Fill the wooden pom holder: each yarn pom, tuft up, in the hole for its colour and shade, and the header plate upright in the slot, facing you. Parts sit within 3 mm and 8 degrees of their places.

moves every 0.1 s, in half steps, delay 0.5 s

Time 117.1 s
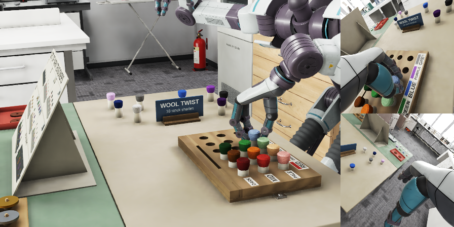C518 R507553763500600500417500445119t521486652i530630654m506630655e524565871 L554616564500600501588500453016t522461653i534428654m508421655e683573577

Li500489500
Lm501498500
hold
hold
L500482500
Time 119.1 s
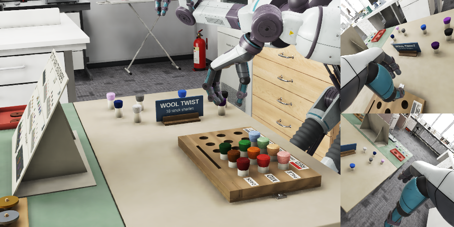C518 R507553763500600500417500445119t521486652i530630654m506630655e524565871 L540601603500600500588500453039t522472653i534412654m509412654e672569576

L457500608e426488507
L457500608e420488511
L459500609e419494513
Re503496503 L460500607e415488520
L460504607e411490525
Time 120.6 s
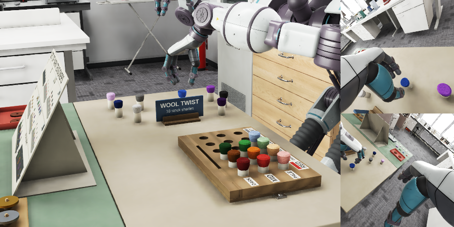C518 R506553763500600500417500445119t521486652i530630654m506630655e523565871 L510606682500600500588499453039t522472653i534412654m509412654e614564587

L500524500
L503536499
L501540498t500497500i500501500m500502500
L500534500t500493500i500504500m500505500
L499528502
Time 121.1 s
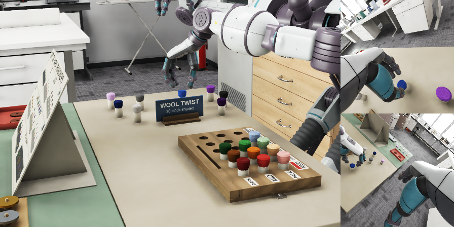C518 R507553763500600500417500445119t521486652i530630654m506630655e524565871 L509608684500600500588500453039t522472653i534412654m509412654e611566588

L500514500i500504500m500505500
Lt499496500i500504500m500505500
L500500500t499496500i500504500m500505500
Lt500496500i500504500m500505500
Lt500496500i500504500m500505500
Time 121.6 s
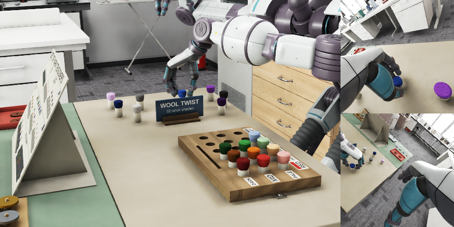C518 R507553763500600500417500445119t521486652i530630654m506630655e524565871 L509617683500600500588500453033t522468653i534414654m509415654e612571588

Lt500501500i500504500m500501500
Lt500501500i500504501m500499500
L500496500i500504500
L501476498i500505500e503480497
L501450496t500498500i499502500m500501500
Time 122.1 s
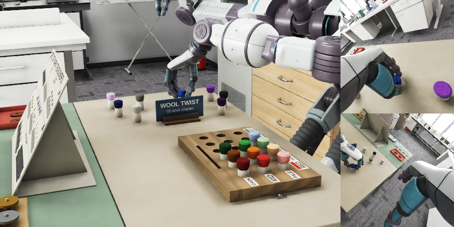C518 R507553763500600500417500445119t521486652i530630654m506630655e524565871 L509618684500600500588500453021t521462653i534420654m509422655e612572588

L505424483t501493498i499502499m500503499
L509414467t501491498i499502499m499504499
L515418439i500503499e544464481
L522434418i499504499e562472475
L526454403t500492498i499505498m500503498e574488471
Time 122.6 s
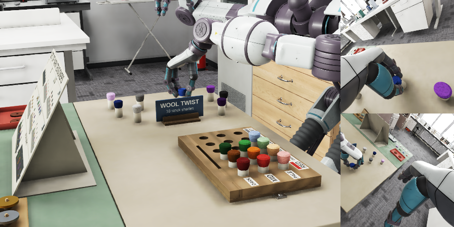C518 R506553763500600500417500445119t521486652i530630654m506630655e524565871 L509615683500600500588500453020t521464654i534426655m509422655e612571588

L527472394i499506498m500504498e575498474
L528488391t501491497e577510475
Re500498500 L527494390t501491498e575510478
L528500391e574510482
L529500389t501492498i499504499m500503499e568508486
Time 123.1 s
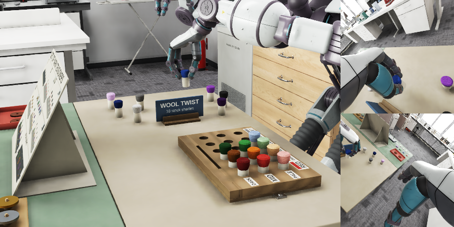C518 R507553763500600500417500445119t521486652i530630654m506630655e524565871 L513596670499600500588501453017t521461653i534425655m509423655e620562584

L529502389t501491498i499505499e563514488
L527500390e562510490
L527500390e554506494
L528500391e552506495
L528502391e545508496
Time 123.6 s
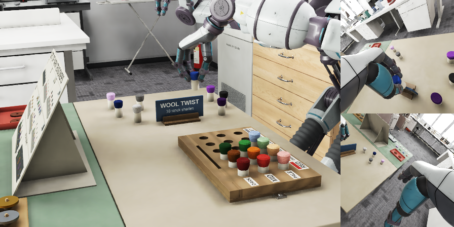C518 R507552763500600500417500445119t521486652i530630654m506630655e524565871 L520593642499600500588501453016t521461653i534425654m509424654e640563578

L528500391e538506498
L528500391e535504499
L528500391e530502499
L529502389e526502500
L528504391e522504500
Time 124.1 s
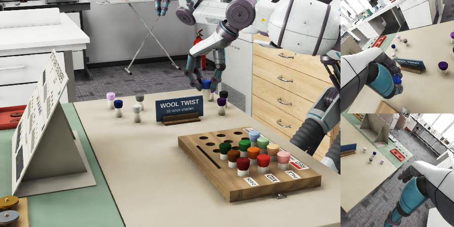C518 R507553763500600500417500445119t521486652i530630654m506630655e524565871 L528593611499600501588501453016t521461653i534425655m509423654e658566576

L528510391e517504500
L527520394
L524538406
L520550424
L513554451
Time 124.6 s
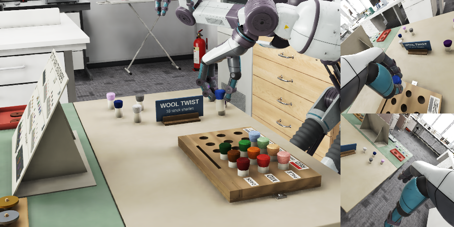C518 R507553763500600500417500445119t521486652i530630654m506630655e524565871 L534594585500600501588501453016t521461653i534425655m509423654e664567575

L505548476
L500530494t501492498
Lt501494499i499504499m500502500
hold
Lm500502499
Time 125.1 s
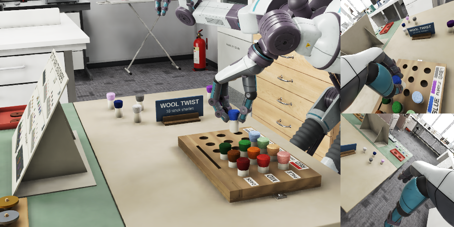C518 R507553763500600500417500445119t521486652i530630654m506630655e524565871 L541602561500600501588501453016t521461653i534425655m509423654e667570575

L500502500
L500508500
L499514502e506496500
L501518503e506496500
L502518501e502506501
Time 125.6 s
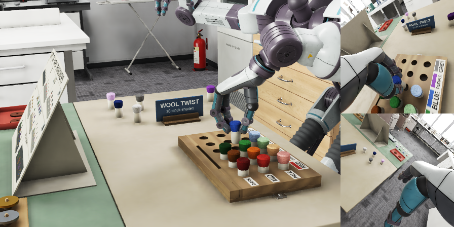C518 R507553763500600500417500445119t521486652i530630654m506630655e524565871 L541607560500600501588500453017t521462653i534425655m509423655e668573576

L500520500e502508501
L500526500t501495499i500503499
L500526500t500498500i500501500m500501500
L500524500t500501500i500499500m500499500
L500516500
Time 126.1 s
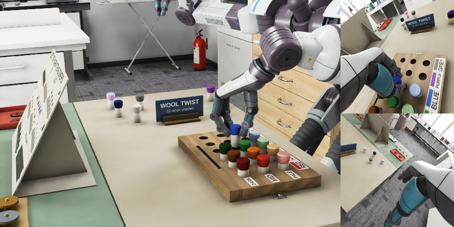C518 R507553763500600500417500445119t521486652i530630654m506630655e524565871 L541610560500600500588500453017t521462653i534425655m509423654e668573575

Lt500501500i500499500m500499500
Lt500501500i500498500m500498500
Lt500503500i500497500m500496500
Lt501506500i500492500m500493500
Lt501508499i500489499m500491500
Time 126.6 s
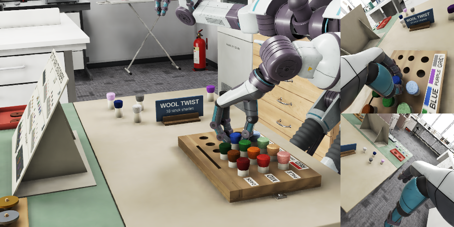C518 R507553763500600500417500445119t521486652i530630654m506630655e524565871 L541616560500600501588500453019t521463654i534424655m509423654e669575576

hold
Li500495500m500497500
Lt500501500
L500498500
L500480500
L497456501
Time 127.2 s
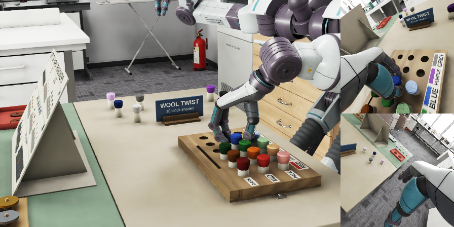C518 R507553763500600500417500445119t521486652i530630654m506630655e524565871 L541616560500600500588500453032t521468653i534417655m509415654e669575576

L478448523
L456456551e464484499
L434472573e451486500
L427484581e448488501
L424496584e441496502
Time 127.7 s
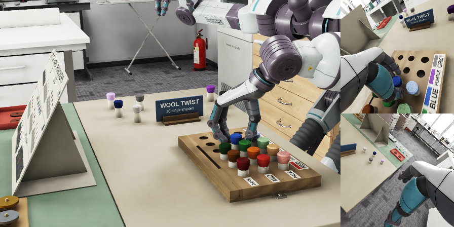C518 R507553763500600500417500445119t521486652i530630654m506630655e524565871 L541614560500600500588500453039t521472653i534412655m509412654e669575576

L426498584e440498504
L424498584e435498506
L425498586e436500509
L425500586e431498511
L425500586e428498514
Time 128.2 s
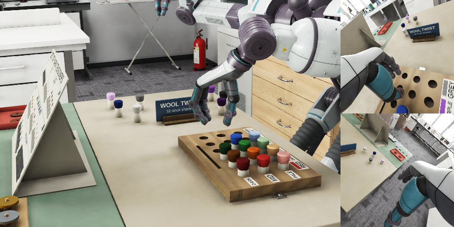C518 R507553763500600500417500445119t521486652i530630654m506630655e524565871 L526606577500600500588500453039t521472653i534412655m509412654e656571576

L424500584e424494517
L424500584e425494520
L426500584e427494522
L425500586e425494526
L425500586e424494530
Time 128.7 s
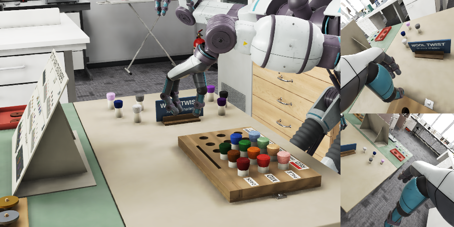C518 R507552763500600500417500445119t521486652i530630654m506630655e524565871 L508605597500600500588500453039t521472653i534412655m509412654e642571577

L426500584e419494535
L426502584e418494538
L424500584e421494542
L424500584e421494546
L424500584e422492551
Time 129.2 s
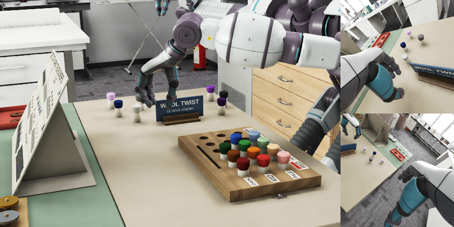C518 R507553763500600500417500445119t521486652i530630654m506630655e524565871 L489605619500600500588500453039t521472653i534412655m509412654e622569583

L428502583e425494552
L433506577e432498553
L446510560e446498543
L461514545
L479512526
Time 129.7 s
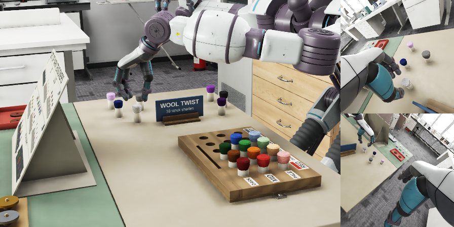C518 R507552763500600500417500445119t521486652i530630654m506630655e524565871 L469605641501600501588500453039t521472653i534412655m509412654e601567594

hold
hold
hold
L501512498
L498524499
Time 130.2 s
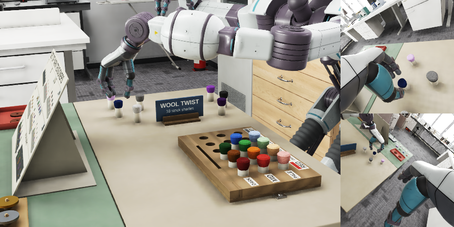C518 R506553763500600500417500445119t521486652i530630654m506630655e524565871 L455608657501600500588500453039t521472653i534412655m509412654e584566606

L500536500
L500538500t500499500i500503499m500501500
L501536498t500496500i500506499m500504500
L500528500i500505500
L500514500t500496500i500504500m500504500
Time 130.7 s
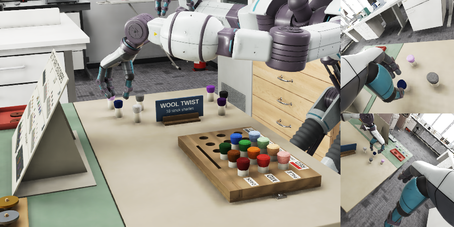C518 R507552763500600500417500445119t521486652i530630654m506630655e524565871 L455609657500600500588500453039t521472653i534412655m509412654e584567607

Lt500497500i500503500m500504500
L500500500t500497500i500504500m500504500
Lt500497500i500504500m500504500
Lt500497500i500504500m500504500
Lt500496500i500504500m500504500
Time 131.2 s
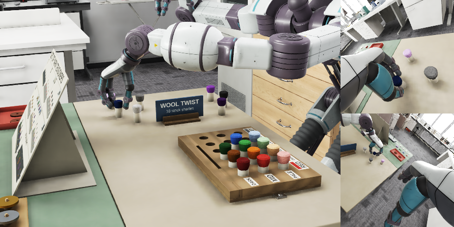C518 R507553763500600500417500445119t521486652i530630654m506630655e524565871 L455618657500600500588500453032t521468653i534417654m509416654e584572606

Li500504500m500504500
L500496500t500499500i500504500m500504500
L501476498i499500500m501500500e503484499
L505450493t500496499i499501499m500501499e503470497
L518428477t501491498i499502499m500502499e514462486
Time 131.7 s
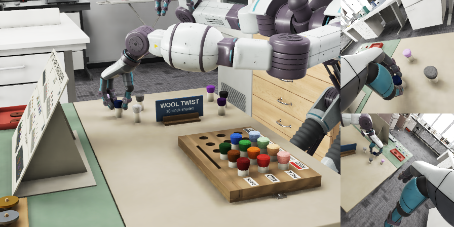C518 R507553763500600500417500445119t521486652i530630654m506630655e524565871 L455618657500600500588500453022t522464653i534422654m509422654e584572606

L531424459t501490498i500504499m499504499e532464474
L548436433e548474461
L559452418i499505499m500505498e562484453
L567476408t500492498i499506498m500505498e572498449
L567486408e573502452
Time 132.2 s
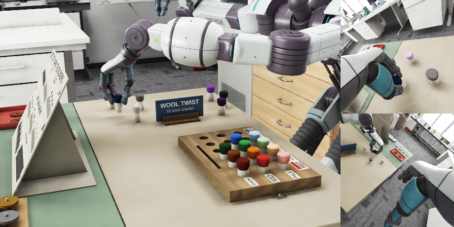C518 R506553763500600500417500445119t521486652i530630654m506630655e524565871 L456609656500600500588500453019t522463653i533424654m509424654e585568605

L567496406e574506454
L567500406e570508459
L569502407e576510461
L569500407e572508466
L567500406e570506470
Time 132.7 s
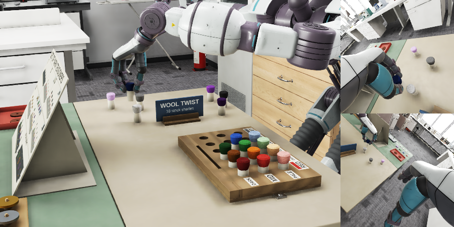C518 R507553763500600500417500445119t521486652i530630654m506630655e524565872 L469599638499600500588501453017t522462653i534425654m509424654e597564596

L567500408e569506473
L567502406e565508476
L567500406e564510480
L569500407e563506482
L569500409e558502484
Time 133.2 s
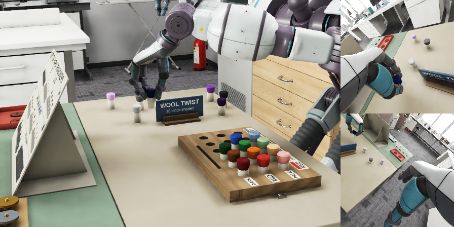C518 R507552763500600500417500445119t521486652i530630654m506630655e524565871 L487598614499600500588501453017t522462653i534425654m509425654e616566585

L569502407e559504487
L567500406e554502489
L567504406e549504491
L566508410e548502493
L562516415i499504499
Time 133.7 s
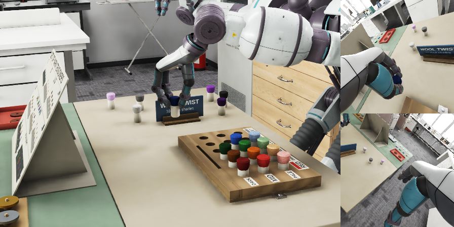C518 R507553763500600500417500445119t521486652i530630654m506630655e524565871 L504598590499600500588501453017t522462653i534425654m509425654e634568579

L556526423
L539536445
L521542470
L506528490
hold
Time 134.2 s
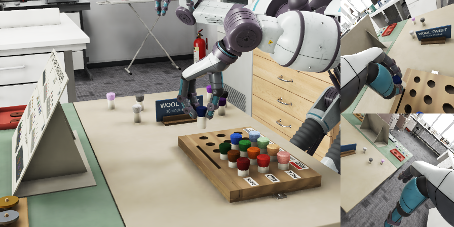C518 R507552763500600500417500445119t521486652i530630654m506630655e524565871 L521600566499600501588501453017t522462653i534425654m509425654e648569577

hold
hold
L500506500
L500512500
L500516500
